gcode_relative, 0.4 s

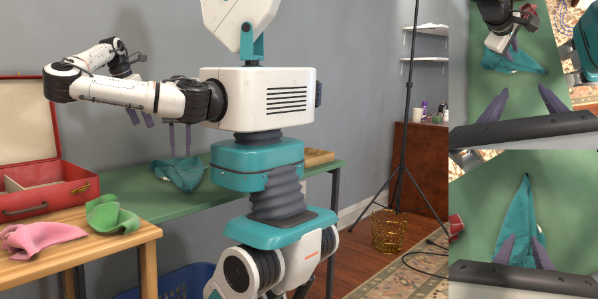R 446 -2 105, 0 -1 -100, 54 84 0, 44. L 409 175 241, 1 -38 -92, -100 -3 0, 81. Base. Camera -757 835 421, 74 -65 -20, -66 -75 0

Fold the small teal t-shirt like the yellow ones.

T1 G91 G1 X5.3 Y7.1 Z-49.6 A-0.2 B0.1 C6.8 S40.9
